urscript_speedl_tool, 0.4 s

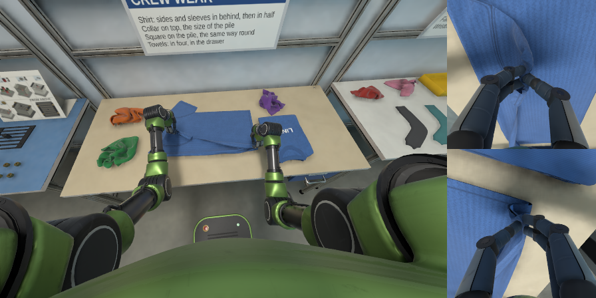R 190 778 478, 0 100 0, 42 0 -91, 0, tips 0 -7 146, 12 9 146, -12 8 147. L -306 745 550, 1 100 -1, 16 1 99, 0, tips 0 9 145, 12 -2 147, -12 -1 145. Base. Head -6 60. Camera 1639, 0 87 49, 100 0 0

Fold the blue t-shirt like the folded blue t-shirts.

speedl(in_tool([0.003, -0.008, 0.032, 0.00, 0.00, 0.00]), a=5) # right
rq_move(255) # right
set_thumb([0.000, 0.000, 0.000]) # right
set_index([0.000, 0.000, 0.000]) # right
set_middle([0.000, 0.000, 0.000]) # right
speedl(in_tool([0.005, 0.025, 0.081, 0.00, 0.00, 0.00]), a=5) # left
rq_move(255) # left
set_thumb([0.000, 0.000, 0.000]) # left
set_index([0.000, 0.000, 0.000]) # left
set_middle([0.000, 0.000, 0.000]) # left
set_base([0.000, 0.000, 0.000])
set_head([0.00, 0.00])
